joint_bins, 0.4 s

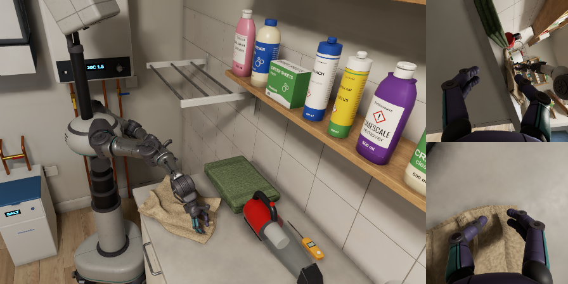R joints 107 42 -79 44 83 -57 53, 272 -656 39, 29 -44 -85, -80 -60 3, 25, tips 0 -19 96, 8 18 97, -8 18 97. L joints 51 9 103 101 8 22 14, 321 -176 23, 38 -92 -8, -43 -25 87, 45, tips 0 29 96, 8 -28 97, -8 -28 97. Torso joints 275. Camera -66 -1328 843, 40 76 -51, 90 -43 6

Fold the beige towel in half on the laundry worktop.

119 129 139 129 131 136 125 77 128 129 128 128 126 128 128 126 128 128 128 128 128 128 128 128 140 128 128 128 128 128 128 128 128 128 128
